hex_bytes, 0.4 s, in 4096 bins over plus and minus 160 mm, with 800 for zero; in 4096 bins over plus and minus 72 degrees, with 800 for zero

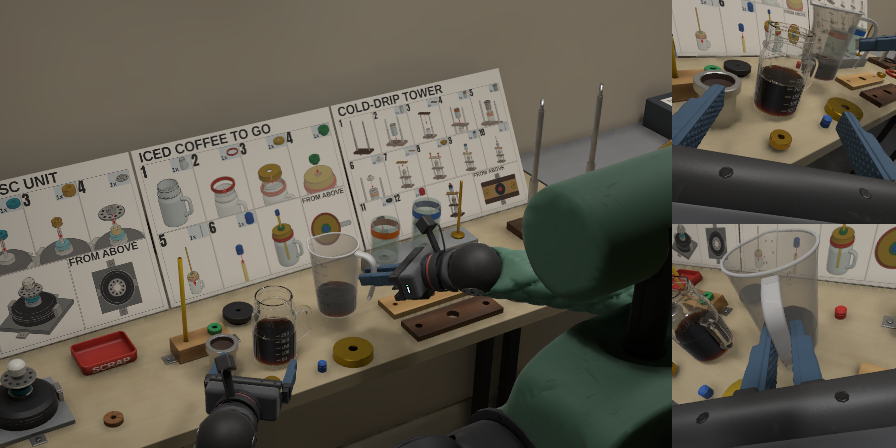R 65 1060 1668, -83 35 44, 47 -1 88, 14. L -121 1095 1457, 15 8 98, 99 0 -15, 103. Base. Camera 1979, 0 50 87, 100 -1 0

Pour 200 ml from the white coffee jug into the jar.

6A78318A57EF82C80CFFF8008008008008008000F3800800800
